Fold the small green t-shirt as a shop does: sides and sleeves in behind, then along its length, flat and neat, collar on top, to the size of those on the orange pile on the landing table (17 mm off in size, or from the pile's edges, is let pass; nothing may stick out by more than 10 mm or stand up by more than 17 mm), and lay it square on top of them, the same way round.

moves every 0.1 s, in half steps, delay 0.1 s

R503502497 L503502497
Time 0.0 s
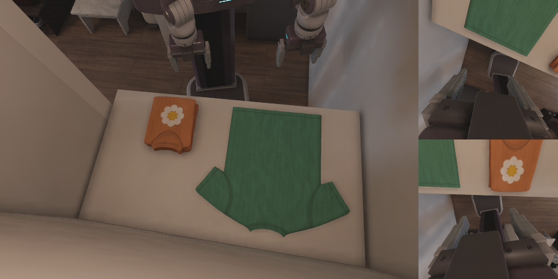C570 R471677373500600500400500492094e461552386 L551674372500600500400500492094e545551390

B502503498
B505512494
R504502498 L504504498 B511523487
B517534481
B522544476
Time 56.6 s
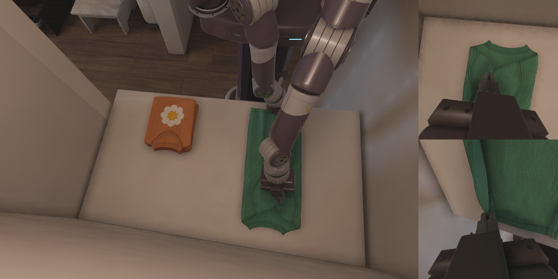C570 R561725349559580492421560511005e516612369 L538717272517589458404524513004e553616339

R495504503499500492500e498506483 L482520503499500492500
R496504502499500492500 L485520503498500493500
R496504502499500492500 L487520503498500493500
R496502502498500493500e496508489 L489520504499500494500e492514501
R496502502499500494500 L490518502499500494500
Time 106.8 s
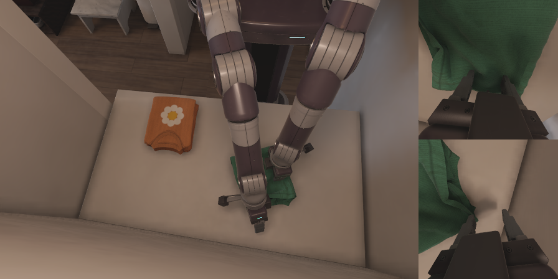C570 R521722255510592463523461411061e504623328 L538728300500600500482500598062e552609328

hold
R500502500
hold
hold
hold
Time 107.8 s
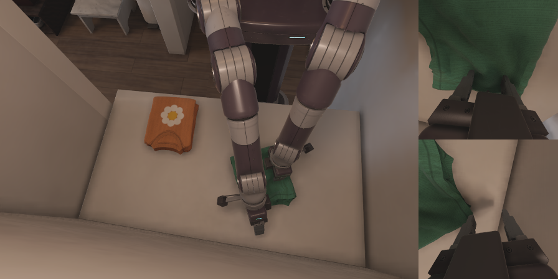C570 R520717254510591460521459411061e504618327 L538728300500600500482500598062e552609328

R474478525507508501500
R467480535509510502500
R459482544509510502500
R453484552510510500500
R447488558512512502500
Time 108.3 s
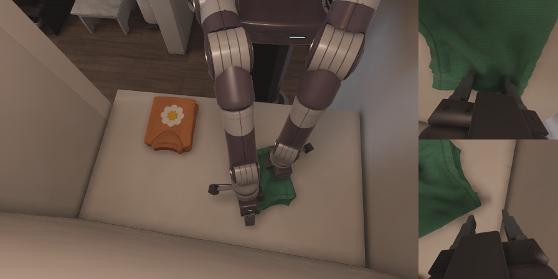C570 R512710261506593465514464408061e501605328 L538728300500600500482500598062e552609328

R445490561512512502500
R448490561512512502500
R451492560514512501500
R453492557516510500500
R453492557516510500500
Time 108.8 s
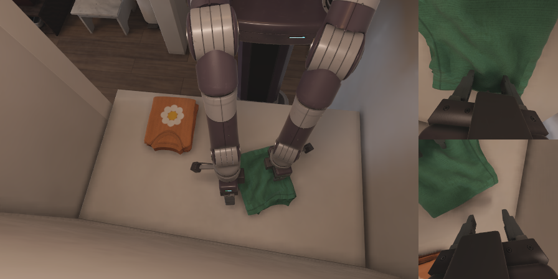C570 R498707277502596474504474404061e494593329 L538728300500600500482500598062e552609328

R456492557517510501500
R458494554516510500500
R460494552516510500500
R463496552516508500500
R465498549513508500500
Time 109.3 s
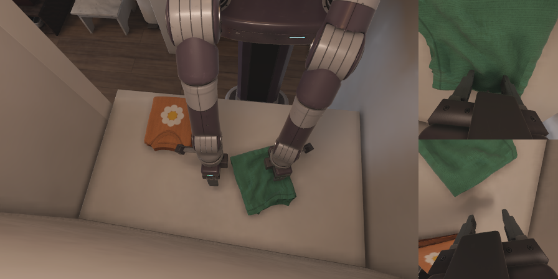C570 R487704291500599487495487401061e487586331 L538728300500600500482500598062e552609328

R469498542510508500500
R471498538510506500500
R476500535510506500500
R482500529508504499500
R489500517506502499500
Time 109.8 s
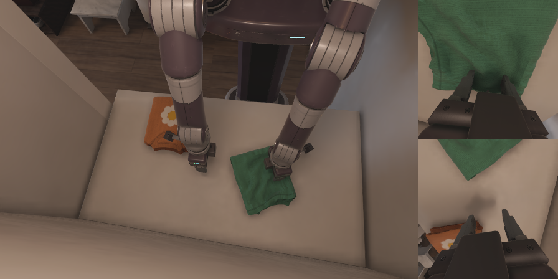C570 R479703302500600497488497401061e481583333 L538728300500600500482500598062e552609328

R496502507
R500502503
hold
hold
L501504506
L500504510500502500500
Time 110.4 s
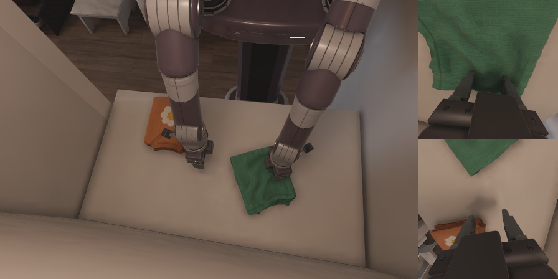C570 R477703304500600500487500401061e480583333 L538728300500600500482500598062e552609328

L500506513500504500500
L500504516500504500500
L500504518500504500500
L500506518500504500500
L500506518500504500500
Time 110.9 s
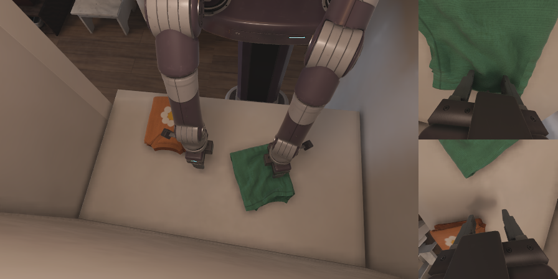C570 R477703304500600500487500401061e480583333 L538728303500600499485501599062e551608329

L499504520500506500500
L499504523501506498500
L499506523501506498500
L499506523502506501500
L499504523
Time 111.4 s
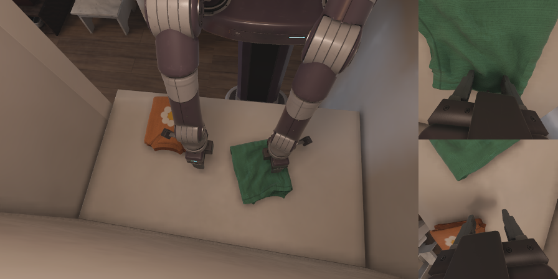C570 R477703304500600500488500401061e480583333 L538728307500600500490500599062e550607330

L499504523500504500500
L499506523500506500500
L499506523500506500500
L501504521500506500500
L501504521501506498500
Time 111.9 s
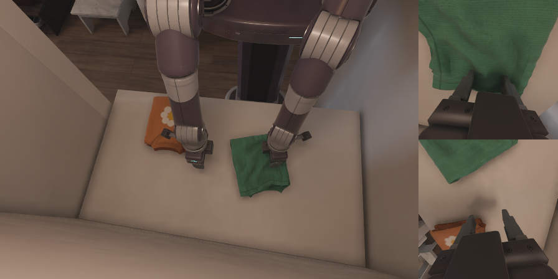C570 R477703304500600500488500401061e480583333 L537728312500600499494501600062e549605332

L501506521
L499504520500504500500
L499504520500506500500
L500506518
L500504516502504501500
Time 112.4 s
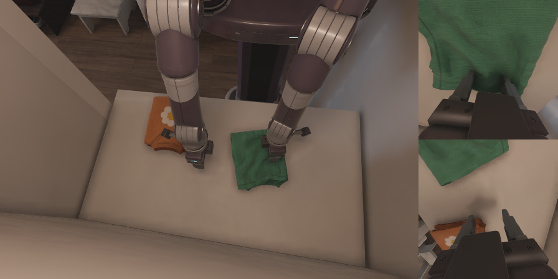C570 R477703304500600500487500401061e480583333 L537728317500600500499500600062e548604334

L500504513
L500506513500502500500
hold
hold
hold
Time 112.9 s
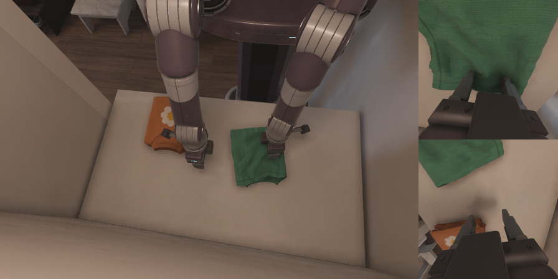C570 R477703304500600500488500401061e480583333 L537728319500600500500500600062e547604335

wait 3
L502504504
L499504507500502500500
L500504510500504500500
L498504512500506500500
L497504513500506500500
L496504515500506500500
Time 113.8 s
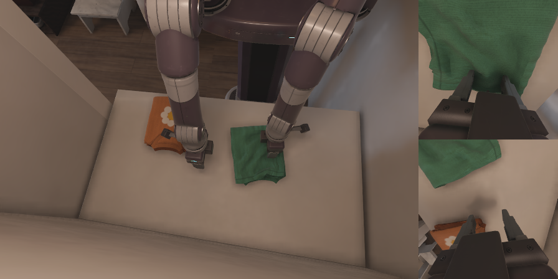C570 R477703304500600500487500401061e480583333 L536728320500600500504500600062e546604335

L495504516500506500500
L495504519500508500500
L495506519500508500500
L495506519502508501500
L495504519503508500500
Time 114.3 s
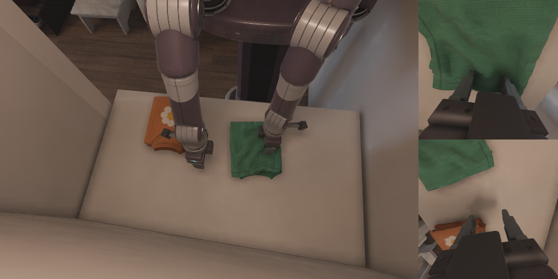C570 R477703304500600500488500401061e480583333 L535728325500600500511500599062e544603337

L495504519501508498500
L495504519500508500500
L495504519500508500500
L496504517500508500500
L495504516500506500500
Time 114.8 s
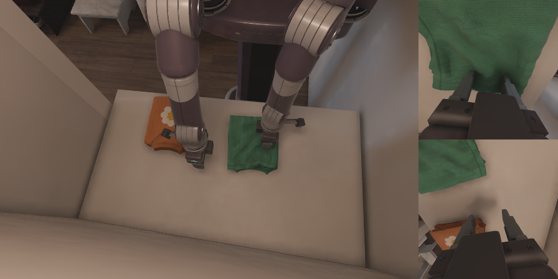C570 R477703304500600500488500401061e480583333 L533728328500600500517500599062e542603339

L495504516500506500500
L496504515500506500500
L497506513500506500500
L497506513
L497504510502504501500
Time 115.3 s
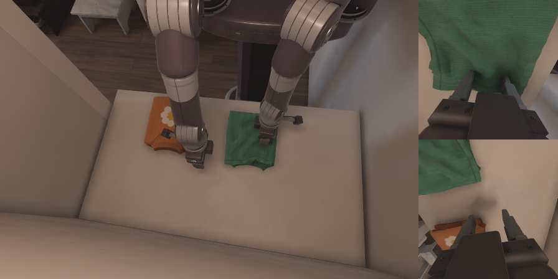C570 R477703304500600500487500401061e480583333 L532728331500600500522500597062e540602341

L499504507
hold
hold
hold
R504500498500494500500
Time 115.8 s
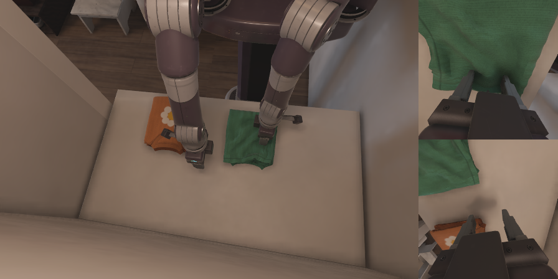C570 R477703304500600500487500401061e480583333 L532728332500600501523500597062e540602341

R509500495500488500503
R514502493499482502500
R515502491499480502503
R518502491500478500500
R519504490500476500500
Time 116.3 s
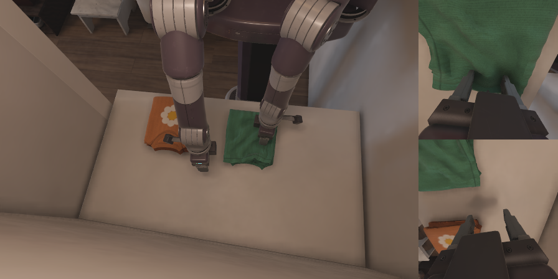C570 R481704302500600500504500400067e483584333 L532728332500600501524500597062e540602341

R520504488500474500500
R522504489500472500505
R523506491500470500500
R524506489500468500503
R524506489500468500500
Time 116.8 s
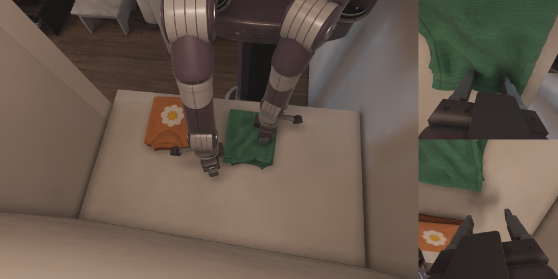C570 R486705299500600500527500404075e486586332 L532728332500600501524500597062e540602341

R526506490500466500504
R528508492500466500500
R528510492500466500500
R529510493497466500500
R529510496498464499504
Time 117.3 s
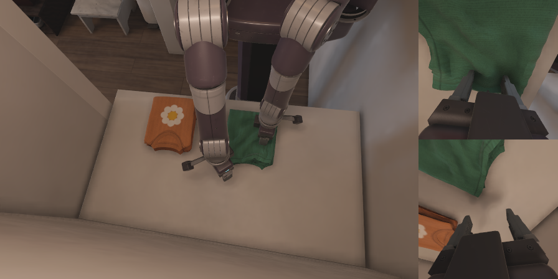C570 R494707296500600500559500419079e492589330 L532728332500600501524500597062e540602341

R529510496500464500500
R529512496500466500500
R529514496500466500500
R527514496500466500504
R528516497500468500500
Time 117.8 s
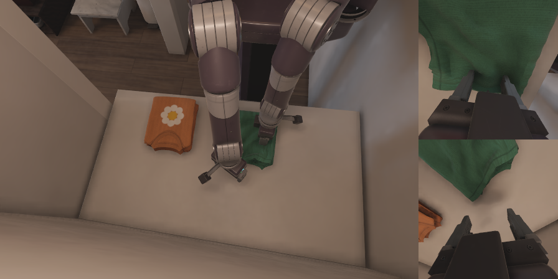C570 R500710294500600500580501440087e496592330 L532728332500600501524500597062e540602341

R527516496498470499500
R525518497498470499500
R525518497500472500503
R525518497500474500500
R523516498500474500500
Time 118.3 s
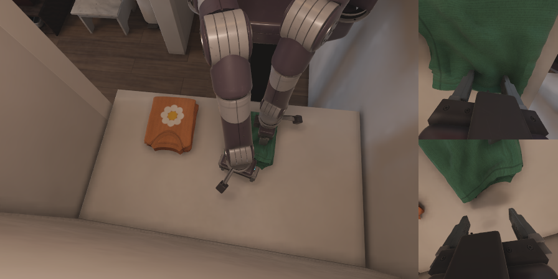C570 R508714293500600500594500467090e502598329 L532728332500600501524500597062e540602341

R520514498498476499500
R518514500498480499500
R517514498499482502500
R514510499499484502500
R509506502
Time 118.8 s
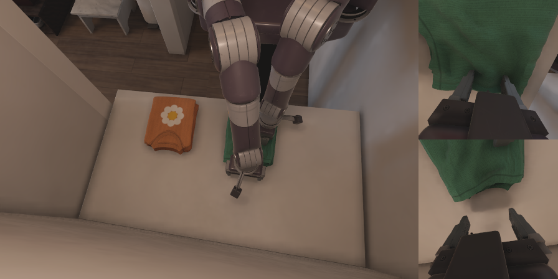C570 R512718292499600500599501484090e505601329 L532728332500600501524500597062e540602341

hold
hold
hold
R502506501
R503510503
R503512505
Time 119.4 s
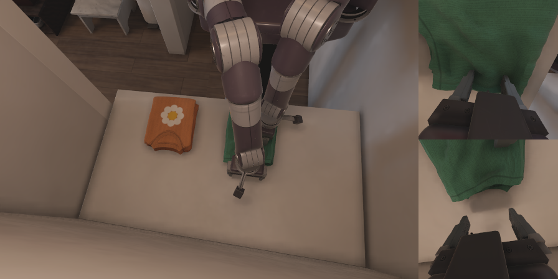C570 R513718292499600500599500486090e505602329 L532728332500600501524500597062e540602341

R503512505
R505514507501500498500
R505516507501500498503
R504518508
R505516509
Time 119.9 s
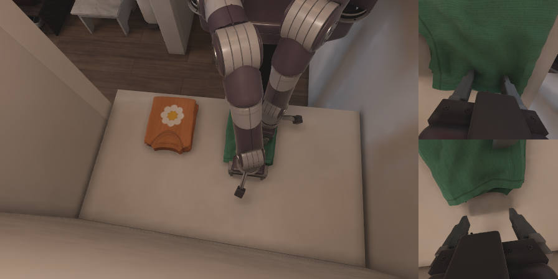C570 R514722293500600500599500486093e506605329 L532728332500600501524500597062e540602341

R504516511
R504518511
R502518510
R501516511
R503514513
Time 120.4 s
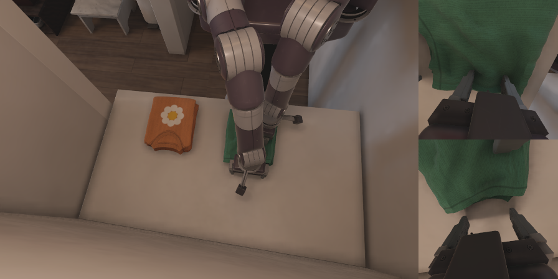C570 R515726296500600500599500486093e507608329 L532728332500600501524500597062e540602341

R503512513
R501508514
R502504517
R502502517
R501500514
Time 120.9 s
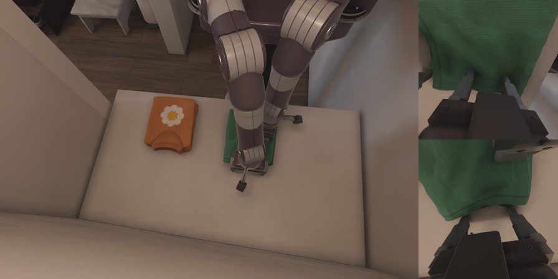C570 R516729299500600500599500486093e508609329 L532728332500600501524500597062e540602341

R501500514
R503502513
hold
hold
R500500503
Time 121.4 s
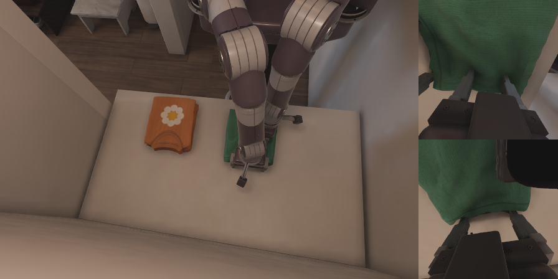C570 R516729302500600500599500486093e509608329 L532728332500600501524500597062e540602341

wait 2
R499502502
R499504502
R502506501
R502506501
R500506500
R499506502
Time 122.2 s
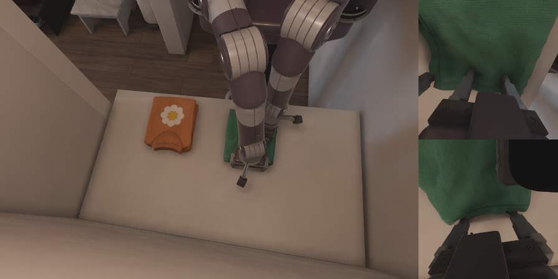C570 R516729302500600500599500486093e509609329 L532728332500600501524500597062e540602341

R500506503
hold
hold
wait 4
L500484503500500500504
L499468504500500500509e505470512
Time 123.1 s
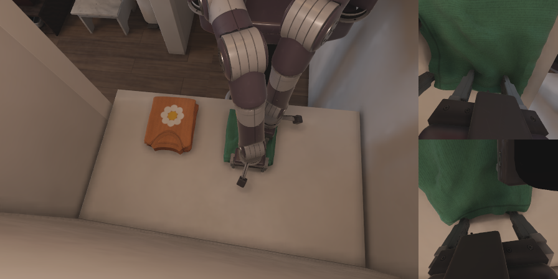C570 R516730302500600500599500486093e509609329 L532728332500600501524500597062e540602341

R500506503 L496468505500498500500e507470516
L495474503500494500500
L495482503500484500500
L495490503500476500505
L496496505501472498500
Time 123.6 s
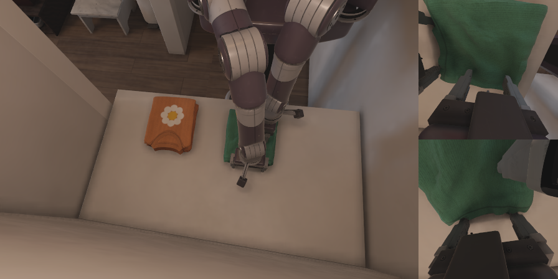C570 R516730302500600500599500486093e509609329 L531720333499600500518500598071e541595344

L493496505501470498500
L492496506500470500500
L491496505498468499505
L491496505500466500500
L491498505500464500503
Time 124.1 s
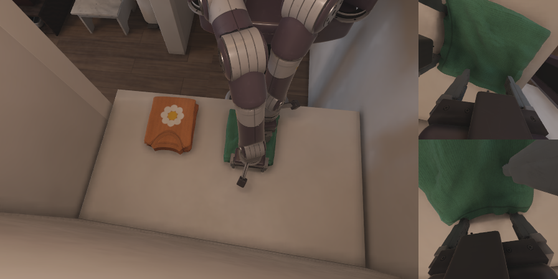C570 R516730302500600500599500486093e509609329 L529719334500600500490500599081e540594345

L489498507500464500500
L489500507500464500504
L491500505500462500500
L492500506500462500500
L492500506500462500500
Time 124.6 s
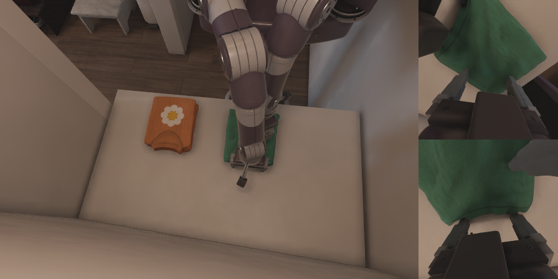C570 R516730302500600500599500486093e509609329 L526718336501600500454500589088e537593347

L491502505500462500500
L492504504500464500500
L493504505500464500503
L493504505499464502500
L493504505499464502500
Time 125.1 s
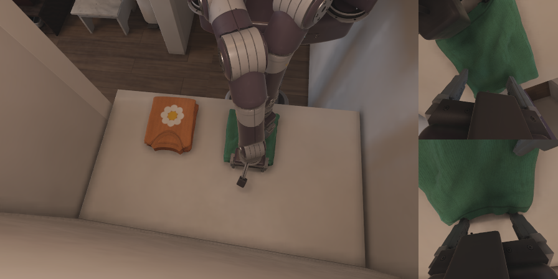C570 R516730302500600500599500486093e509609329 L524718337501600500428500570091e536594348

Re501504498 L493506505500466500500e501506508
L495506503500468500500
L495506503500468500500
L495508503500470500500
Re501504498 L496508505500472500500e505510509
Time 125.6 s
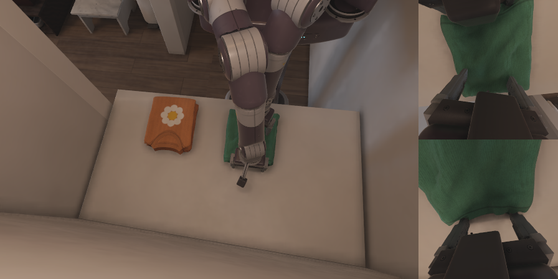C570 R516730302500600500599500486093e509609329 L523719338501600500410500544091e536595349

L497506503500474500503
L497506503500476500500
L496506502500478500500
L496506502499480502500
L497506503499484502500
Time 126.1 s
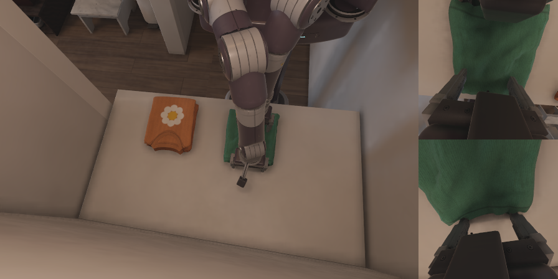C570 R516730302500600500599500486093e509609329 L522721338501600500402501521094e536597351

L499504502500490500500
hold
hold
hold
L502506501
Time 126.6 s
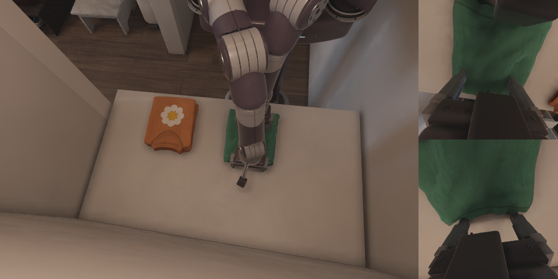C570 R516730302500600500599500486093e509609329 L521721338501600500401501513094e536598351

L502510501
L500512500
L500512500
L500514500
L500514500500502500500
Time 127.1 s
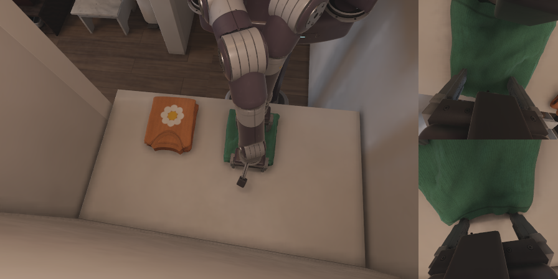C570 R516730302500600500599500486093e509609329 L521724338501600500401501513094e535599350

L500514500
L502514501
L502512501
L500510500
hold
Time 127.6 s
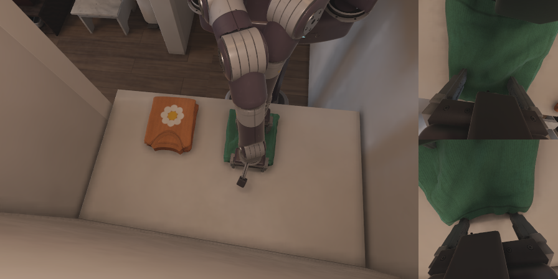C570 R516730302500600500599500486093e509609329 L521727338501600500401501514094e535603350

hold
hold
L500502503
L501502506
L502504507
L501504508500500503500
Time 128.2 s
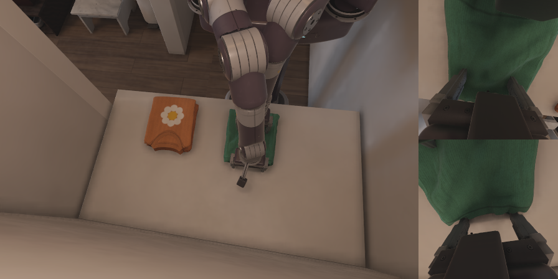C570 R516730302500600500599500486093e509609329 L522727338501600500401501514094e535603350

L501502508e503500505
L501502508500500500500e502500507
L501502508e499500507
L502502510e501500506
L501502508
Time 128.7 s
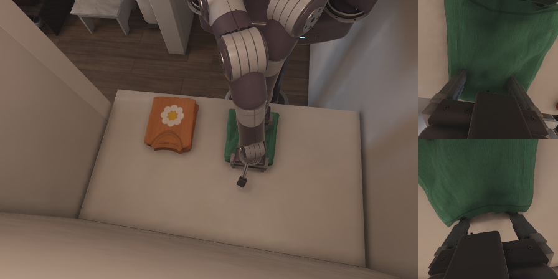C570 R516730302500600500599500486093e509609329 L522727340500600500401500514094e535603351

R502504501 L500502510
L500504510
L501502508
R499506502 L502502507
L501502506
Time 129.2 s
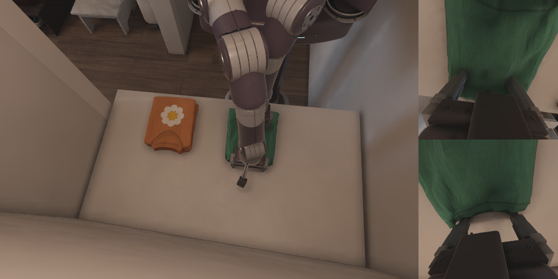C570 R516730302500600500599500486093e509609329 L522727342500600500401500513094e535602352

hold
hold
hold
R499496494
R499490489
R499482486
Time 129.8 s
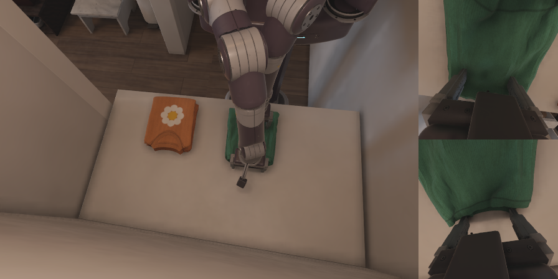C570 R516729301500600500599500486093e509609329 L522727343500600500401500514094e535603353

R499476486
R497470485
R497468482
R498466483
R497466485
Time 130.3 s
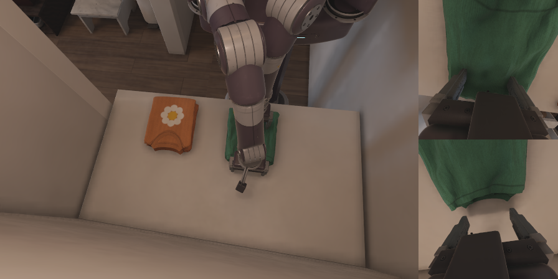C570 R515722297500600500599500486093e507604329 L522727343500600500401500514094e535602353

R497468487
R498470490
R499472492
R501480496
R501488498
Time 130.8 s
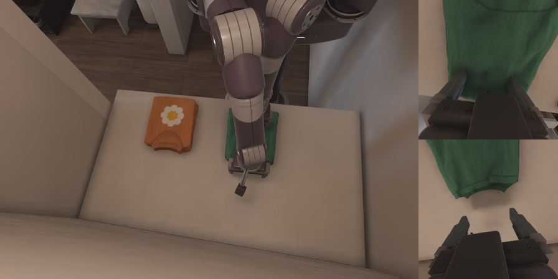C570 R515713293500600500599500486093e506598330 L522727343500600500401500514094e535602353

hold
hold
hold
R492498504500508500500
R482494506500514500500
R478490508500516500500
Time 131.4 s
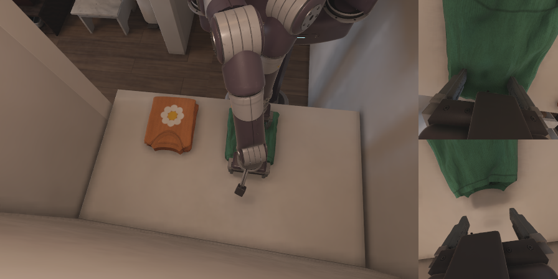C570 R514712293500600500599500484093e505596330 L522727343500600500401500514094e535602353

R475488508500520500496
R471486510500522500500
R469486513500524500500
R467484512500526500500
R464484512500526500497
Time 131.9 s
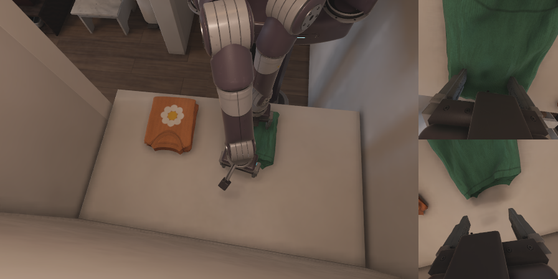C570 R507708295500600500594500465089e501591331 L522727343500600500401500514094e535603353

R462484515502528501500
R462482515502530501500
R458482517500532500500
R456482519500532500496
R455480517500532500500
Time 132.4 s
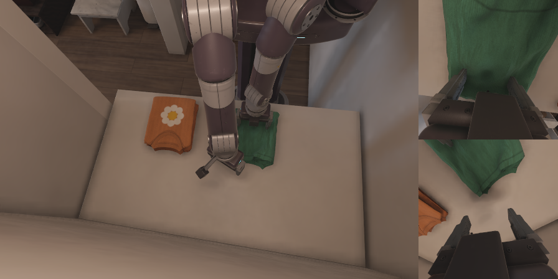C570 R497703299501600500581499441086e494585332 L522727343500600500401500514094e535603353

R455480517502532501500
R454482519502534501500
R454482522500534500497
R453482523500534500500
R451482522502536501500
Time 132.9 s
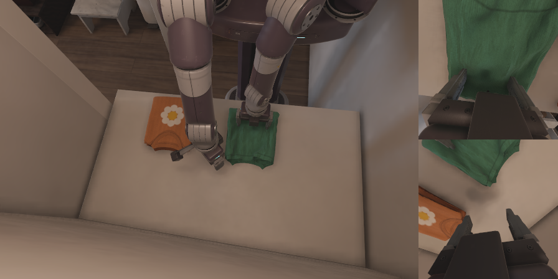C570 R484698304501600500559499419079e485579335 L522727343500600500401500514094e535603353

R453484523502536501500
R454484522502534501500
R454484522499532502500
R454484524500532500497
R455484523500532500497
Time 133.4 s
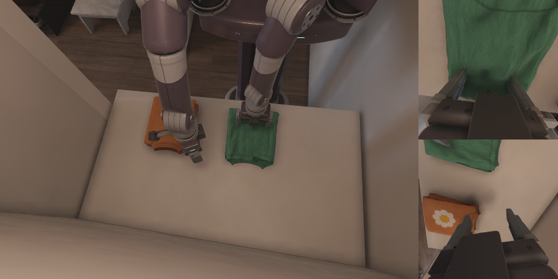C570 R471693309500600500530500405079e476573339 L522727343500600500401500514094e535603353

R457486524502530501500
R460488524502528501500
R461488522502528501500
R462488521500526500500
R465490521500524500500
